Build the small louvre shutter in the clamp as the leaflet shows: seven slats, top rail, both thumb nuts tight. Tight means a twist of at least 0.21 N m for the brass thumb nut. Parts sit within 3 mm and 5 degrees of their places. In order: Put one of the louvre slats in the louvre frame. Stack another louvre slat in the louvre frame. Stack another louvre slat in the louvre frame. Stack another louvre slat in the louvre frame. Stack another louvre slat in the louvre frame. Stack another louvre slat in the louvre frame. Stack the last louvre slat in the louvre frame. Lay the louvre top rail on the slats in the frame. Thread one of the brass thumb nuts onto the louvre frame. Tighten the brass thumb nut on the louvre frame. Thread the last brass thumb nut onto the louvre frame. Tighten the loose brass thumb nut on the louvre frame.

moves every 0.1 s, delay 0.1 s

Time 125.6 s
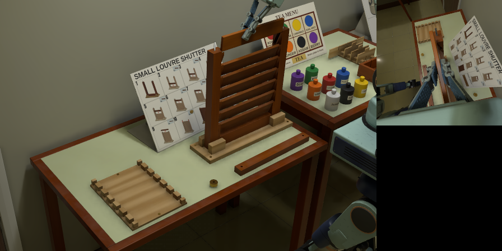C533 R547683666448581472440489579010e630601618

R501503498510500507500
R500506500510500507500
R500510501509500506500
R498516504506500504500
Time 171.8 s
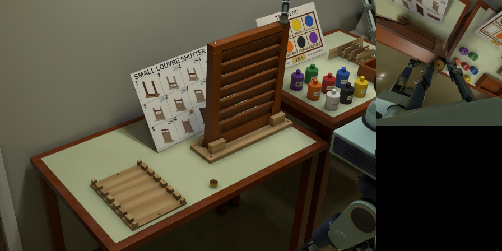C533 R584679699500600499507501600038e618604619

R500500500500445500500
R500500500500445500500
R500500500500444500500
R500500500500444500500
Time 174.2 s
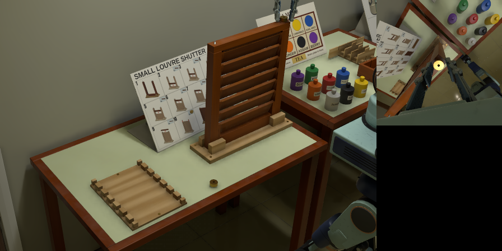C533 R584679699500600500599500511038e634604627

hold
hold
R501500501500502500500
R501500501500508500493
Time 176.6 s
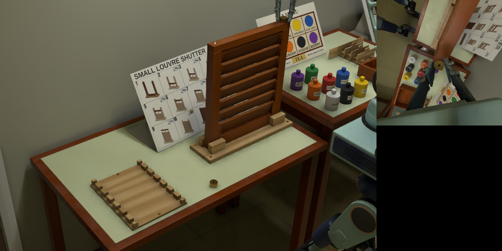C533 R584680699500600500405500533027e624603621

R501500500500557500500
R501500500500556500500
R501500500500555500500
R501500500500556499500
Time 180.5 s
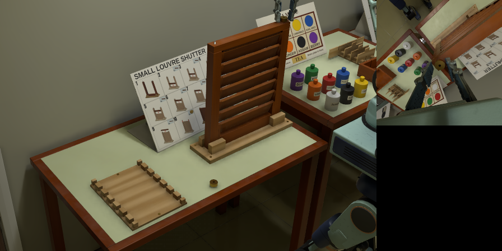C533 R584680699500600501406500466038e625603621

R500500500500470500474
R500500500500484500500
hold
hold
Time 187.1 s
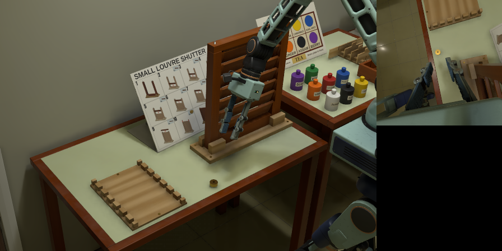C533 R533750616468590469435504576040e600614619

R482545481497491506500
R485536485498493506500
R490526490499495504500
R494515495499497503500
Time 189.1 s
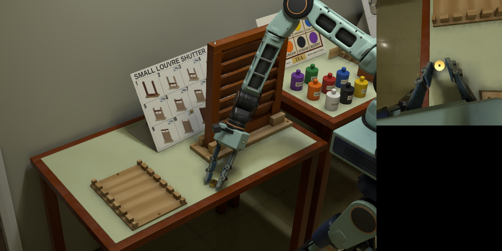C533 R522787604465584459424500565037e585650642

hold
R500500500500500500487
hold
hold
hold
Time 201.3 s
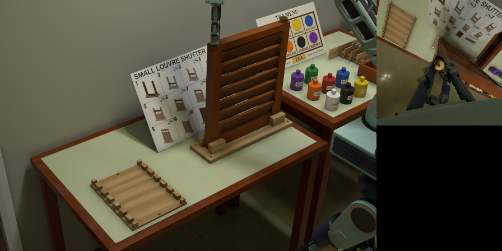C533 R521679651500600499515501599027e595612604

hold
hold
R499500500500498500500
R499500500500492500500
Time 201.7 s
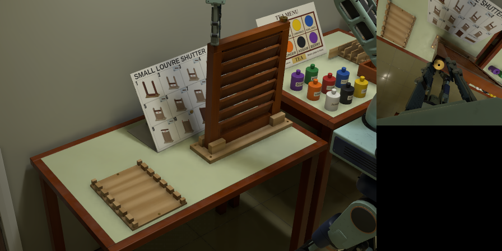C533 R522679651501600499515500599037e595613604

R500500500500483500500
R500500500500468501500
R500500499500455501500
R500500500500448500500
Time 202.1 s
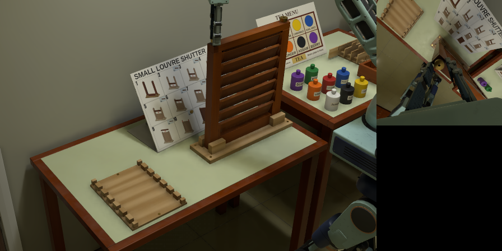C533 R521679651500600500478500598037e595612605

R500500500500446500500
R500500500500444500500
R500500500500445500500
R500500500500444500500
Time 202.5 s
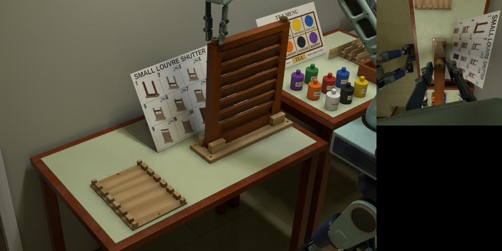C533 R522679651500600500414500551037e597612608

R500500500500445500500
R500500500500444500500
R500500500500444500500
R500500500500444500500
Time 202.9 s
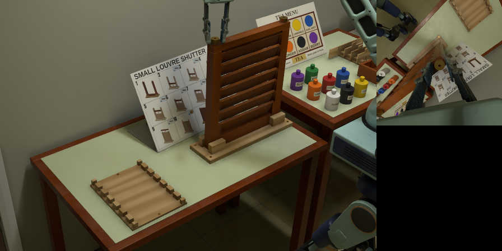C533 R522679651500600500404500471037e599611611

R500500500500444500500
R500500500500444500500
R500500500500444500500
R500500500500445500500
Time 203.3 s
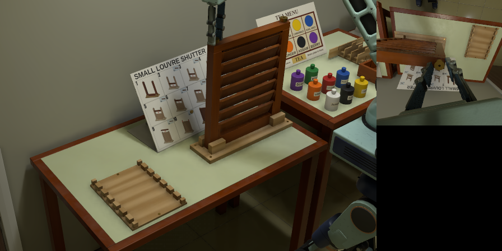C533 R522679651500600500457500410037e601611614

R500500500500444500500
R500500500500445500500
R500501500500443500500
R500500500500445500500
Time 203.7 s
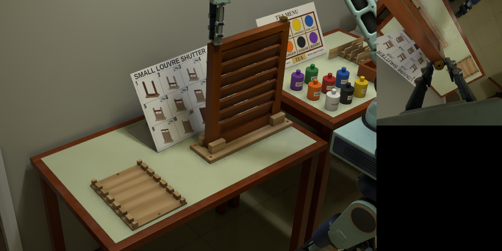C533 R522679652500600500539500408037e603612618

R500500500500445500500
R500500500500444500500
R500500500500445500500
R500500500500444500500
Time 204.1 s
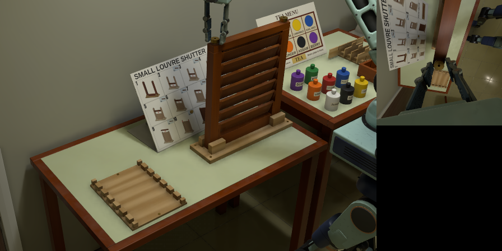C533 R522679651500600499594500467037e604613621

R500500500500444500500
R500500500500444500500
R500500500500446500500
R500500500500456500500
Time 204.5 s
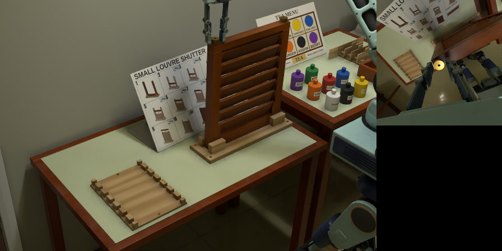C533 R522679652501600499588500548037e604614625

R500500500500468500487
R500500500500483500500
hold
R500500500500500500494
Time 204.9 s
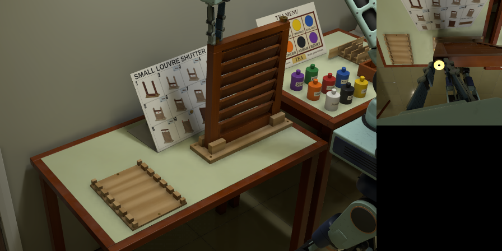C533 R522679652501600500562499578027e605615627

hold
hold
R500500500500501500500
R500500500500508500500
R500500500500517500500
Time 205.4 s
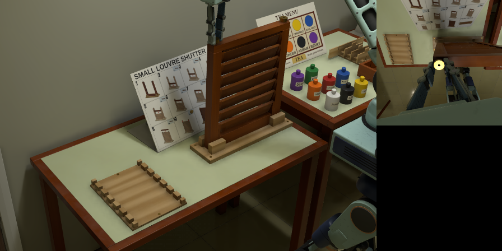C533 R522679652501600500564500577027e605615627

R500500500500532500500
R500500500500545500500
R500500500500552500500
R500500500501554500500
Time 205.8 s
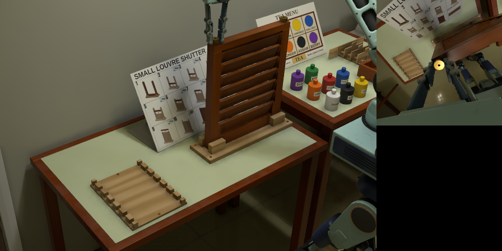C533 R521679651501600499594500534027e604614625

R500500500501555500500
R500500501500555500500
R501500501500557500500
R501500501500556500500
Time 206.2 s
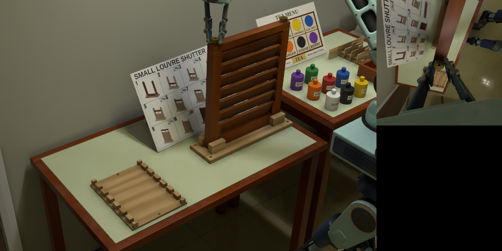C533 R521679651500600499589500454027e603613621

R501500500500557500500
R501500500500556499500
R501500500500556499500
R501500500500556499500
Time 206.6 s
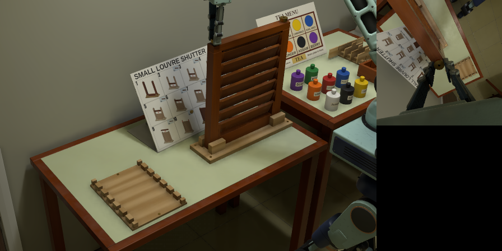C533 R521679652500600500525500403027e603612618

R501500500500556500500
R501500500500556500500
R501500500500557500500
R501500499500555499500
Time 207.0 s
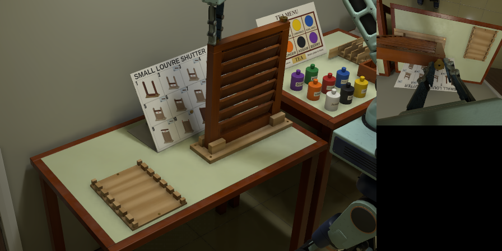C533 R521679652499600500445500417027e601611614

R501500499500556499500
R501500499500555500500
R501500499500556500500
R501500499500556500500
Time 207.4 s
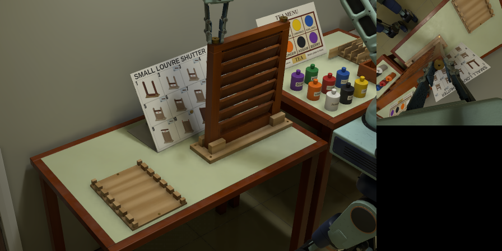C533 R521679652500600501401500486027e599611611

R501500499500555500500
R501500499500556500500
R500500499500555500500
R500500499500555500500
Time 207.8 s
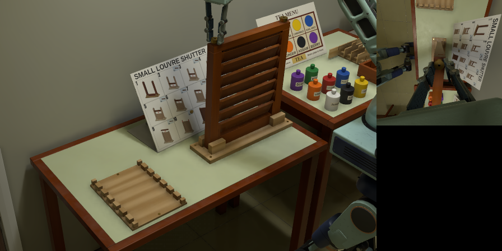C533 R521679652500600500423500564027e598612608

R500500499500555500500
R500500499500553500500
R500500499500545500500
R500500500500533500500
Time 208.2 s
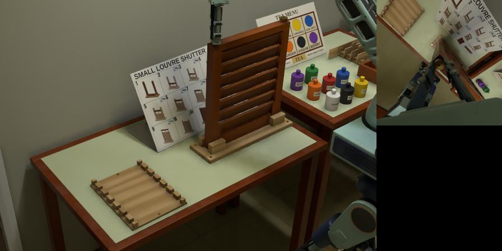C533 R521679651501600500492500600027e595612605

R500500500500517500500
R500500500500506500500
hold
hold
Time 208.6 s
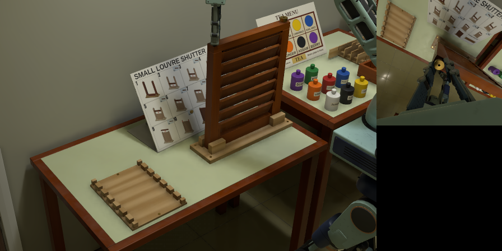C533 R521679651501600500515500599027e595613604

R500500500500499500510
hold
R500500500500500500500
hold
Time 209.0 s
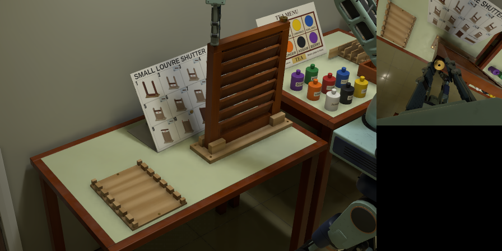C533 R521679651501600500514500599037e595613604

R500500500500499500500
R500500500500492500500
R500500500500483500500
R500500500500468500500
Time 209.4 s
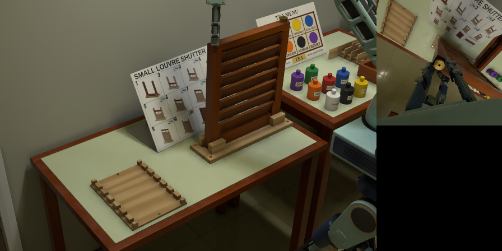C533 R521679651501600500506500600037e595613604

R500500500500455500500
R500500500500448500500
R500500500500446500500
R500500500500444500500
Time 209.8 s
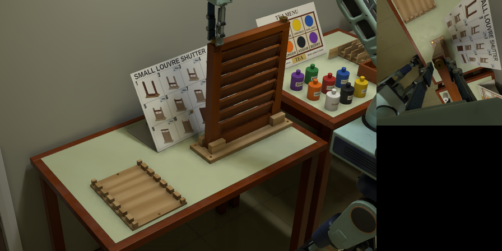C533 R521679651501600500443500582037e596612606

R500500500500443500500
R500500500500443500500
R500500500500444500500
R500500500500444500500
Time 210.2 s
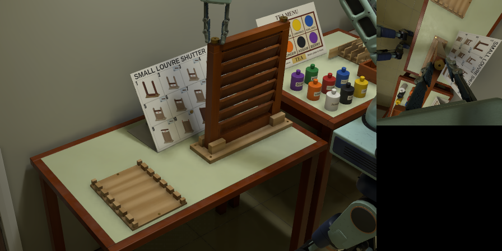C533 R521679651500600501401500511037e599611609

R500500500500445500500
R500500500500444500500
R500500500500444499500
R500500500500444499500
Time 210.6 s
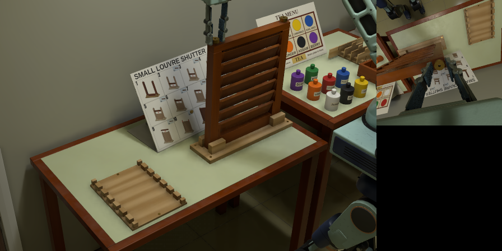C533 R522679651500600501424500435037e601611612

R500500500500444500500
R500500500500444500500
R500500500500445500500
R500500500500445500500
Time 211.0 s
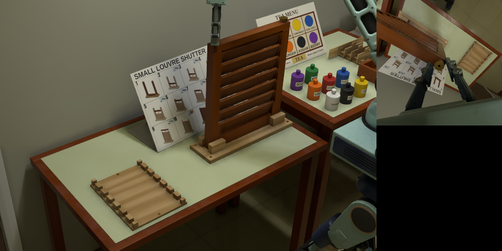C533 R522679651500600500499500400037e602611616

R500500500500445500500
R500500500500444500500
R499500500500444500500
R500500500500444500500
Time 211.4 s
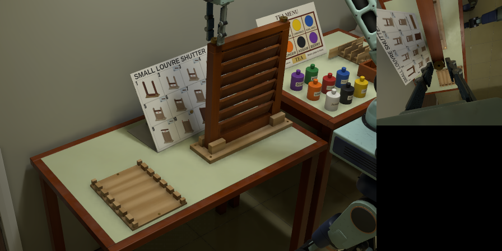C533 R522679651500600500573500432037e603612619

R500500500500445500500
R500500500500444500500
R500500500500444500500
R501500500500445500500
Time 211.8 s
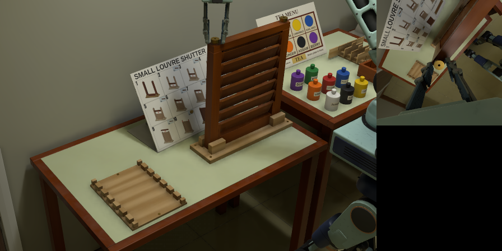C533 R521679652500600500600500508037e604613623

R500500500500446500500
R500501500500455500500
R500501500500467500486
R500500500500483500500
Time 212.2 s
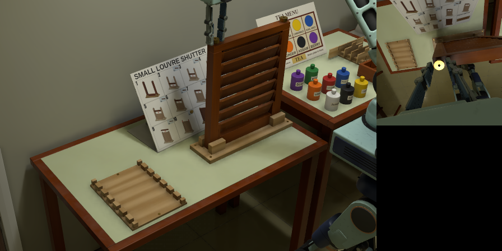C533 R522679652501600500569500572037e605615627

hold
hold
R500500500500502500500
R500500500500508500500
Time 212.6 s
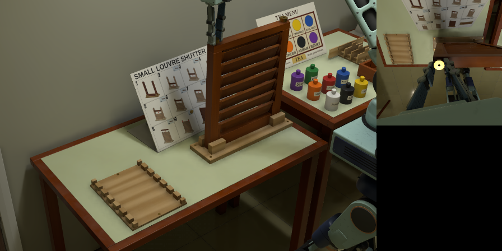C533 R522679652501600500562500578027e605615628

R500500500500517500494
R500500500500532500500
R500500500500545500500
R500500500500553500500
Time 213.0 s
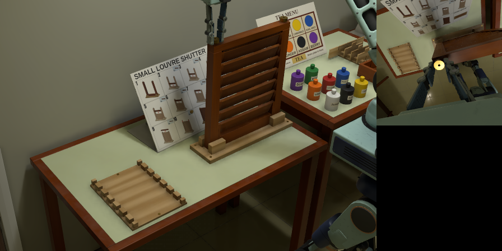C533 R522679652500600499586500551027e605614626

R500500500500554500500
R500500500500556500500
R500500500500557499500
R501500500500556499500
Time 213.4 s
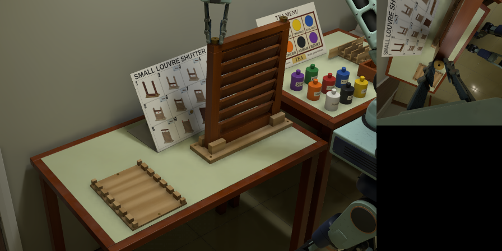C533 R521679651500600499596500473027e604613622

R501500500500556499500
R501500500500556500500
R501500500500556500500
R501500500500557499500
